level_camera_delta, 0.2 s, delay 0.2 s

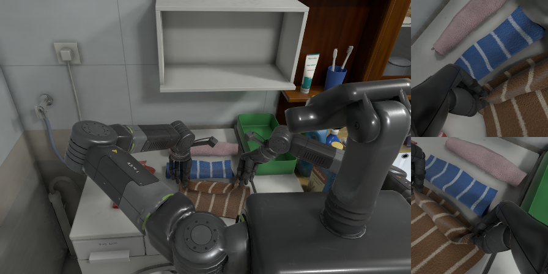R 146 749 801, -34 85 -40, -30 31 90, 0, tips 15 37 125, 20 51 126, 4 50 126, -13 47 122, -28 49 109. L -46 751 793, 2 95 -33, 5 -33 -94, 0, tips 14 -36 125, 23 -51 126, 4 -50 126, -12 -47 122, -28 -49 110. Base. Camera 786, 2 58 82, 100 -3 0

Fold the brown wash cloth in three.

R501499500500500500527t500487500i501519500m500516500r500520500l500522500 L499499500500500500527t501512500i499481501m500484500r499478501l500478500 B500500500
